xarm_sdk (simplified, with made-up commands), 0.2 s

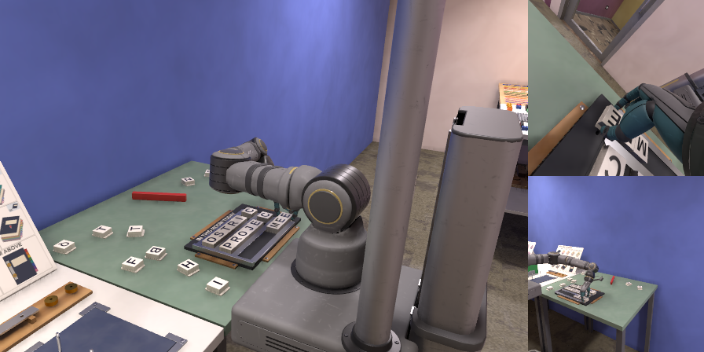R 306 -361 25, 0 0 -100, -100 -1 0, 20, tips 13 17 104, 13 61 105, 5 38 53. Base. Camera -136 708 587, 41 -84 -35, -89 -45 3
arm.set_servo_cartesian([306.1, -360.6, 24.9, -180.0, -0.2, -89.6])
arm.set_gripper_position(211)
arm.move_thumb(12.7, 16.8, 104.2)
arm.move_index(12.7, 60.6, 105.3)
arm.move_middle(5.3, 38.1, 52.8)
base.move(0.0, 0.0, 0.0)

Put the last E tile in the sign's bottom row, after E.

arm.set_servo_cartesian([306.2, -359.4, 23.8, -179.9, 0.0, -89.7])
arm.set_gripper_position(235)
arm.move_thumb(13.2, 14.4, 104.2)
arm.move_index(13.0, 63.3, 105.3)
arm.move_middle(5.3, 37.0, 54.0)
base.move(0.0, 0.2, 0.0)
